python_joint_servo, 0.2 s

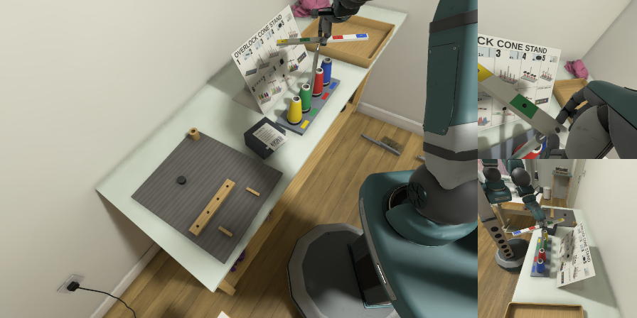R joints 86 30 95 17 13, 124 -628 1093, 13 0 -99, -11 -99 -1, 9, tips 18 30 106, 18 63 108, 6 44 65. Torso joints 719. Base. Camera 380 178 1636, 7 -55 -83, -99 4 -11
arm.servo_j([1.504, 0.532, 1.665, 0.297, 0.219])
arm.gripper.move(0.009)
arm.move_thumb(0.018, 0.030, 0.106)
arm.move_index(0.018, 0.063, 0.108)
arm.move_middle(0.006, 0.044, 0.065)
torso.move(0.719)
base.move(0.000, 0.000, 0.000)

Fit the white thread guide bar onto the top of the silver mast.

arm.servo_j([1.498, 0.546, 1.661, 0.287, 0.217])
arm.gripper.move(0.005)
arm.move_thumb(0.018, 0.031, 0.105)
arm.move_index(0.019, 0.059, 0.107)
